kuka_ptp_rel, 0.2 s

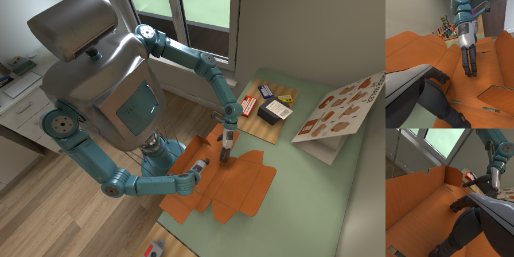R joints 31 16 -33 80 61 -75 -59, 436 -72 775, -6 5 -100, 9 99 4, 96, tips 15 -13 122, 21 106 124, 4 106 126. L joints 57 28 -73 70 94 -48 -27, 486 73 802, -28 -19 -94, -55 84 -1, 96, tips 16 12 123, 21 -106 124, 4 -107 125. Torso joints 331. Base. Camera 655 -280 1638, -36 41 -84, 87 47 -15

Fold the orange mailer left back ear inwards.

R: PTP_REL {A1 0.00, A2 0.03, A3 -0.03, A4 0.33, A5 -0.10, A6 -0.12, A7 0.28}
R: GRIP(89.5)
L: PTP_REL {A1 0.58, A2 3.72, A3 -0.47, A4 3.34, A5 2.25, A6 0.34, A7 4.55}
SET_torso({t1 -0.9})
